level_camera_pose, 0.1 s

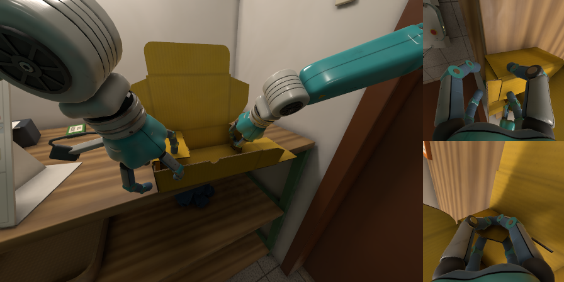R 84 211 415, -28 76 58, -29 51 -81, 3, tips 0 -7 121, 5 0 122, 0 10 123, -7 0 122. L -102 177 224, 8 90 42, -90 -12 42, 63, tips 0 38 123, 38 0 123, 0 -38 123, -46 0 124. Base. Head -16 28. Camera 1102, 0 46 89, 100 0 0
R521553354472576558471551419003t500500500i500500500m500500500r500500500 L475544306508590542410488542063t500500500i500500500m500500500r500500500 B500500500 E500500

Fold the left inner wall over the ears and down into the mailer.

R521556353473578557472550418000t500520486i471495475m500470475r530500475 L474545306505586551410482540062r505500500
